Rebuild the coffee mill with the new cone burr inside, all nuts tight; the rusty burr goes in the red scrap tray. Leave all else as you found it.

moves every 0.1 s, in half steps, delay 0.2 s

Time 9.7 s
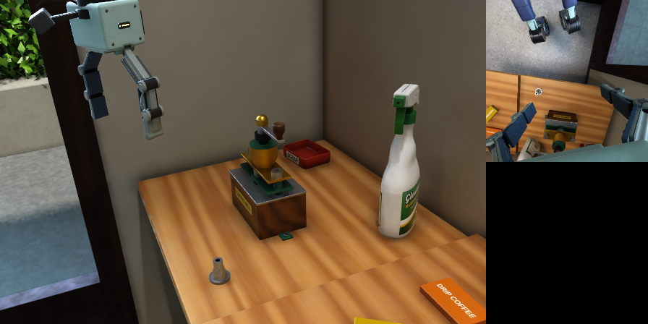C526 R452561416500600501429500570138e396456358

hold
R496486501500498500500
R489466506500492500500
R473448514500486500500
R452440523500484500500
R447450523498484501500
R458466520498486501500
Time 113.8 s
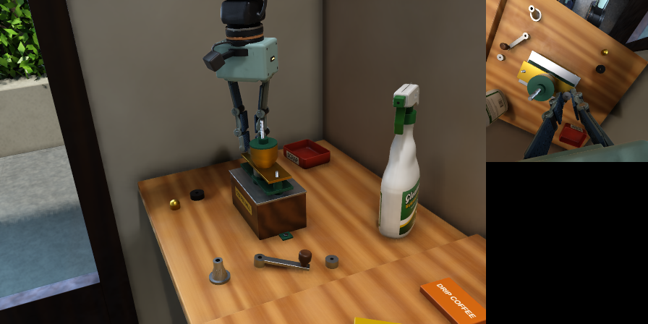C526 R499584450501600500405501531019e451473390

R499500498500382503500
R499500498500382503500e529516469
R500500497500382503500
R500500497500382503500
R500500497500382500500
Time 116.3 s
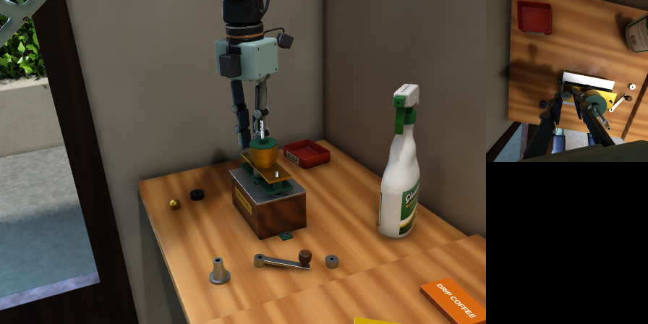C526 R499583450500600500568500427026e467486373

R498492501500618500500e476476518
R500498500499618498500e474478523
R500500500499616498500
R501500502500618500500
R500500500500616500500
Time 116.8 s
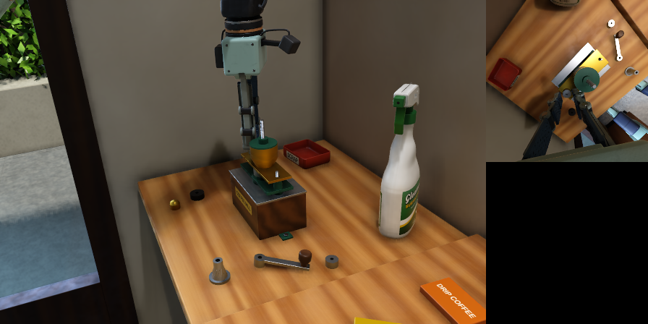C526 R499582450500600500471500404026e461479378

R500500500499616498500
R499500498499616498500
R500500500500620500500
R500500500500618500500
R500500500500618500500
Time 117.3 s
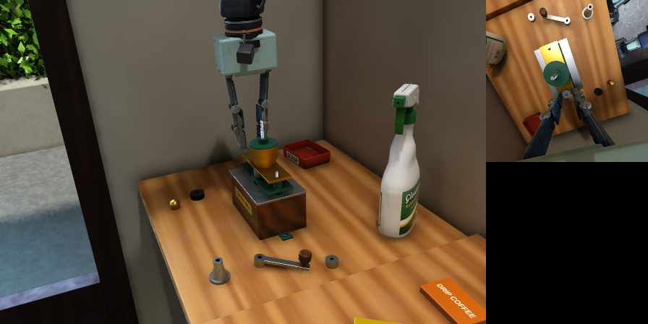C526 R499582450500600500401500483026e454474385

R500500500500618500500e482494519
R500500500499618498500
R500500500499618498500
R498500501500618500500
R500500500500616500500
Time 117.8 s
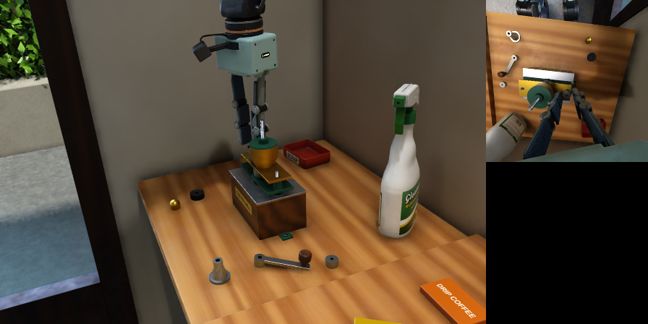C526 R499582450500600500442500581026e448472392

R501500502499618498500
R500500500499618498500
R500500500500618500500
R500500500500616500500e487498515
R500500500499618498500
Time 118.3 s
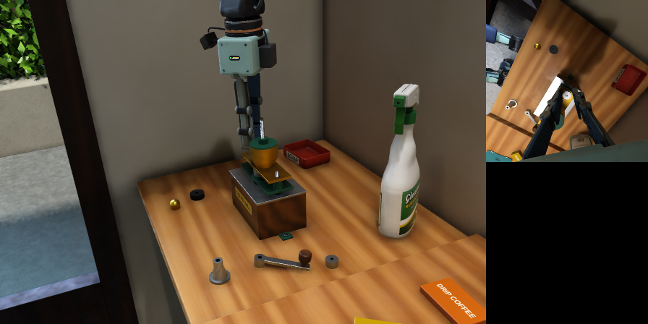C526 R499582450500600500547500589026e442471398

R500500500499618498500
R500504500500618497500
R502510499500618497500
R500512497500608500500
R500512497500588500500
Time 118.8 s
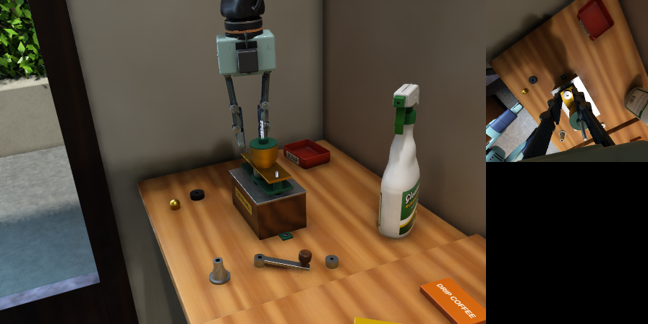C526 R499582451500600500600500497026e437471404

R500508497500560500500
R500504500500528500500
hold
hold
R500500500500500500483
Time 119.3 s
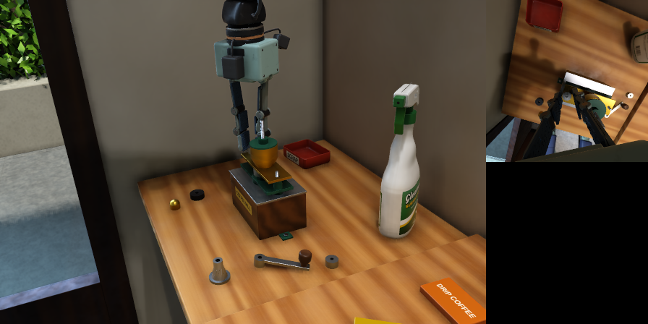C526 R499584450500600500582500442026e435472409

hold
hold
hold
hold
hold
